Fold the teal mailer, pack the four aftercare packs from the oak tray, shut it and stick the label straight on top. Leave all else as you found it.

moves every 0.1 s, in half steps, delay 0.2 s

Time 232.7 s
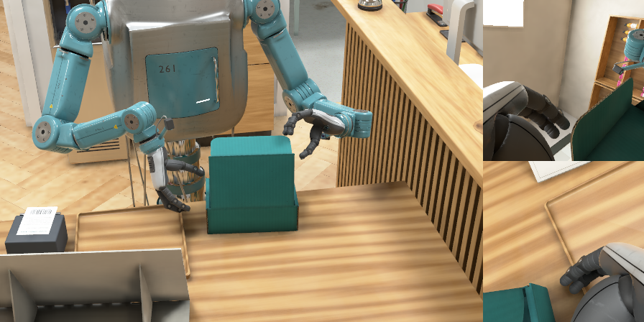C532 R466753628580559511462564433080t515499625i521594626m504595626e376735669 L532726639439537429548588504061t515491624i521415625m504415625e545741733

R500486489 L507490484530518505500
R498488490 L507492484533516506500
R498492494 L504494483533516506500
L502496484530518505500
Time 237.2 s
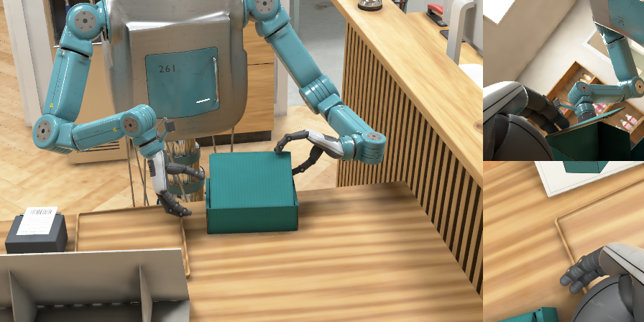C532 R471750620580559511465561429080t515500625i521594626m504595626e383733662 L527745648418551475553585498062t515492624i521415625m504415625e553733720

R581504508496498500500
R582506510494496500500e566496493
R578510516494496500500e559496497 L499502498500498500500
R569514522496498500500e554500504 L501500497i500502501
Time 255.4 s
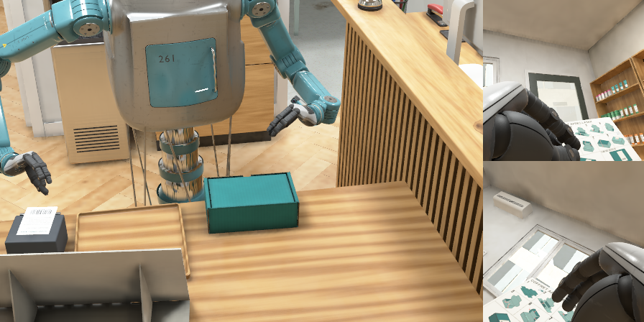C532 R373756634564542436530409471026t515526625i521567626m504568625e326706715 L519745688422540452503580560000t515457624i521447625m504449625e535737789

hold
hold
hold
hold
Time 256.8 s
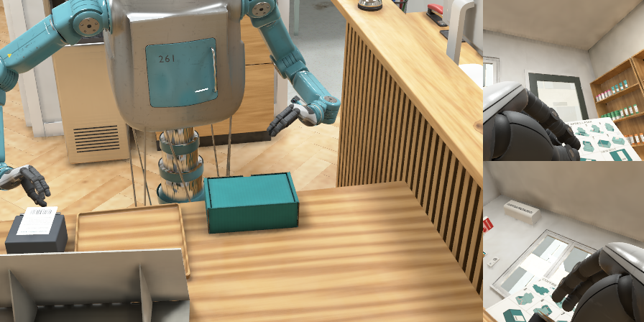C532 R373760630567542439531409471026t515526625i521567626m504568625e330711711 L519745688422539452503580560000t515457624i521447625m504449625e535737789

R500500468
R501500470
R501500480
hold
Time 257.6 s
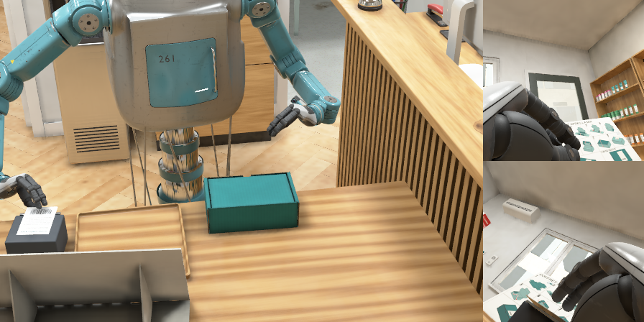C532 R373760622567542439531409471025t515527625i521567626m504567625e333715706 L519745688422539452503580560000t515457624i521447625m504449625e535737789

Rt500505500i500494500m500495500
Rt500505500i500494500m500495500 Lt501496499
Rt500505500i500494500m500495500
Rt500505500i500494500m500494500
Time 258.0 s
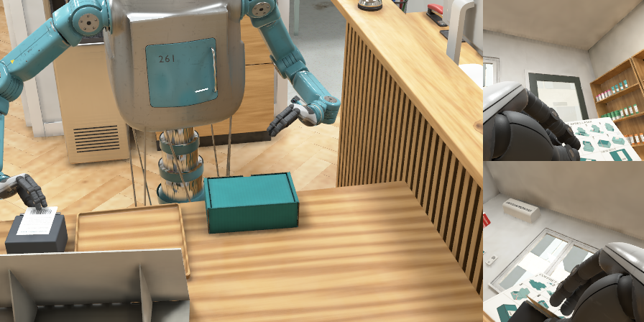C532 R373760622567542439531409471011t515534625i521559626m504560626e333715706 L519745688422539452503580560000t515456624i521447625m504449625e535737789

Rt500505500i500494500m500494500
Rt500505500i500495500m500494500
Rt500502499i500497499m500497499
Rt501506497i499494497
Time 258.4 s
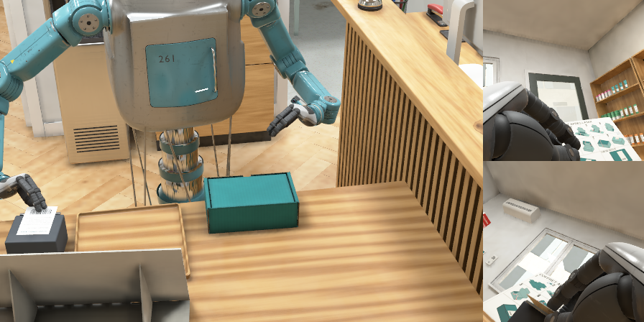C532 R373760622567542439531409471000t515538625i521554626m504554626e333714706 L519745688422539452503580560000t515456624i521447626m504449625e535737789

Rt501512495i499491496m500497497
Rt502517494i499491496m500497498
Ri500492496 Lt500497498
Ri499492496
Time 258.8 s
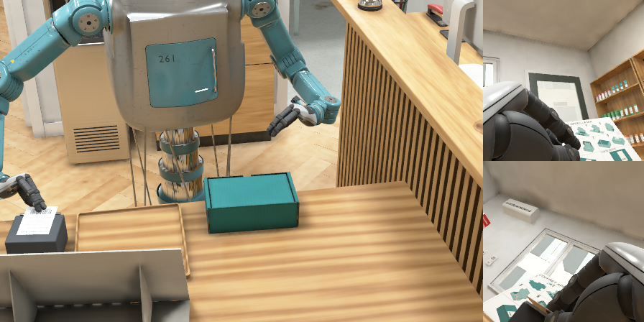C532 R373760622567542439531409471000t515539624i521550626m504552624e333715706 L519745688422539452503580560000t515456624i521447626m504449625e535737789

Rt501515494i499491496
Lt501497499
R499502503 Li500502499
R499500513
R499496529
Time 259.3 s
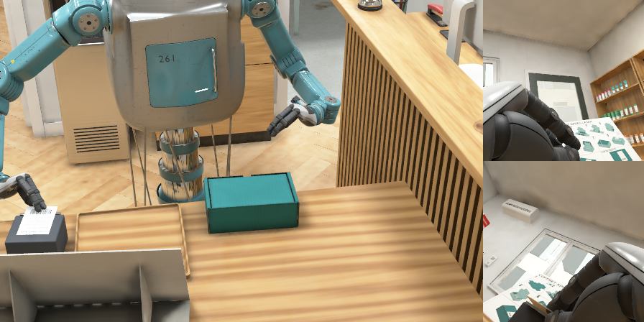C532 R373760622567542439531409471000t515539624i520550626m504552624e333715706 L519745688422539452503580560000t515457624i522447625m504449625e535737789

R497496540
R498490542
R498474555i500494497m501496498
R503454570
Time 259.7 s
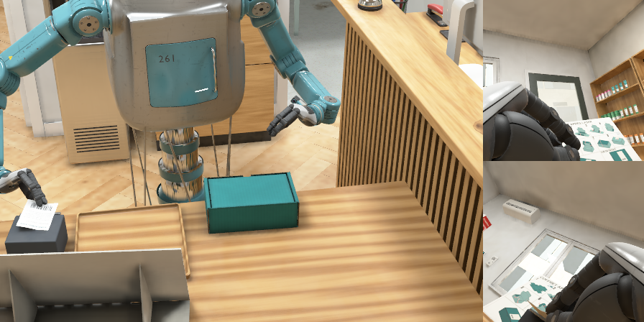C532 R373759629567542439531409471000t515540624i520548625m504553625e329711711 L519745688422539452503580560000t515457624i522447625m504449625e535737789

R522444571498498494500
R547444558496496491500
R570452539493496488500e491472499
R585460524492494486500e502506504
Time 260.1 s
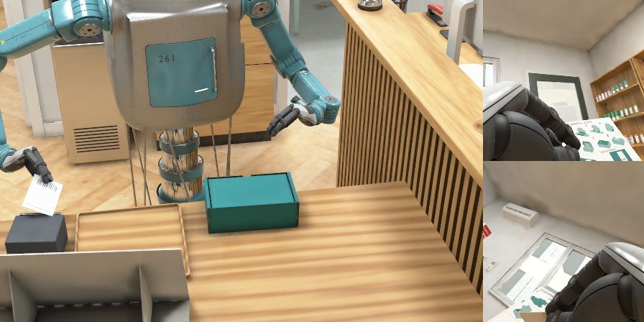C532 R377748643568540439529408472000t514540624i521548625m505553625e322696716 L519745688422539452503580560000t515457624i522447625m504449625e535737789

R591466513494494485500
R594474509494496485500 L501498493502500499500
R597482506492496486500 L506492461512498493500
R598490503492494486500 L511486426525494488500
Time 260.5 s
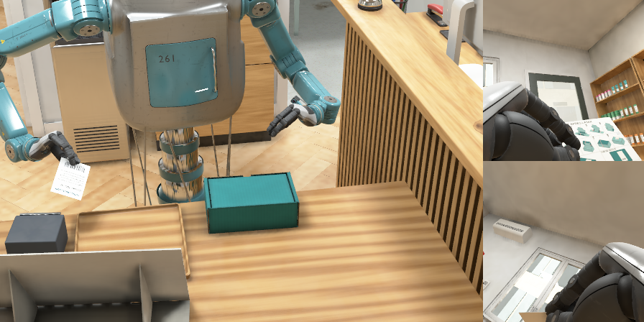C532 R397740646573530439520405477000t514540624i521548625m505553625e324701718 L519745687422540452503579561000t515457624i522447625m504449625e535737789

R600498501494494485500 L515484410532492483500i499503499
R601500500495496487500t503516494i499495497 L516484405532494483500
R601502500495496487500 L514482406532494483500
R601502500495494487500 L514482406532492483500
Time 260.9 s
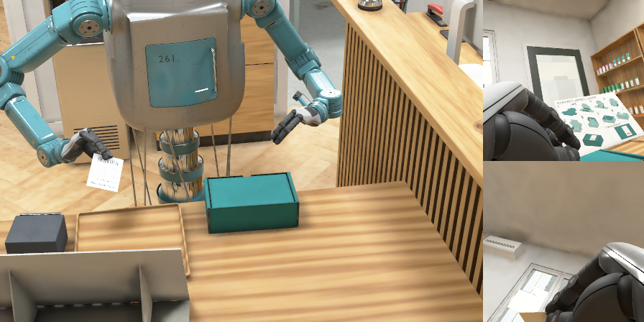C532 R418739647578519440510402483000t514540624i521548625m505553625e333719720 L522742670429557459509564576000t515457624i521447625m504449625e551733777

R601502500494494485500 L513484404532490483500
R601502500494494485500 L507488405530490484500
R601504500495494487500 L485496411530492484500
R601504500495496489500 L462506418532492483500
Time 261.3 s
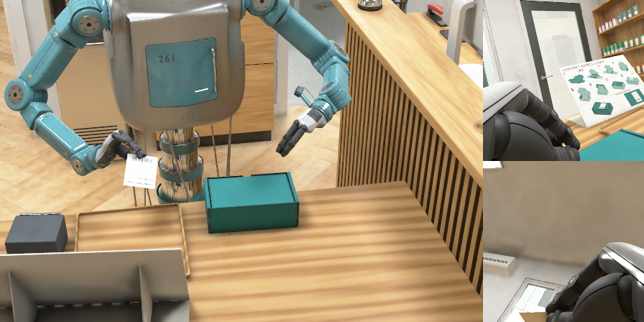C532 R440738647581507442500401488000t514540624i520548625m505553625e349734717 L524740650439574471511544589000t515457624i521447625m504449625e567723756

R601504500497498493500 L445514427532492483500
R600504502 L438518437530492484500
R600506502500498500500 L456512462519494488500
R600508502
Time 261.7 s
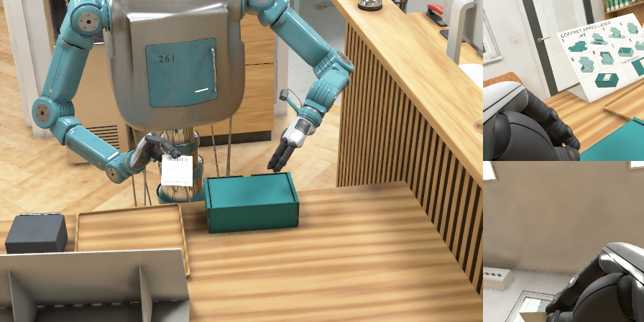C532 R461739647582500443494401491000t514540624i520548625m505553625e368743714 L514743636449585487510521597000t515457624i521447625m504449625e563722733

R601508504
R599510505 Li500502499
R599510505 Lt500497499
R592510504e581498482
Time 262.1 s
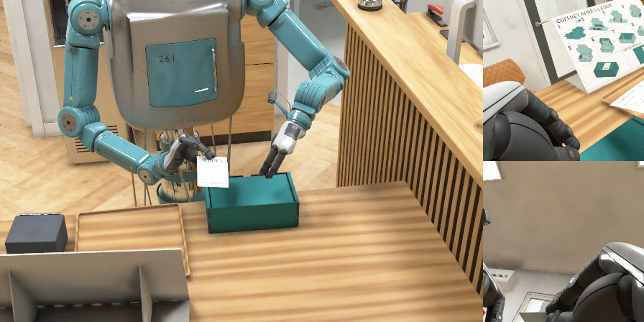C532 R483741647583500444494401491000t514540624i520548625m505553625e386747711 L513744634451587489510518598000t515457624i521447625m504449625e561722730

R558506505
R520502501
Rt504516494i500495497
hold
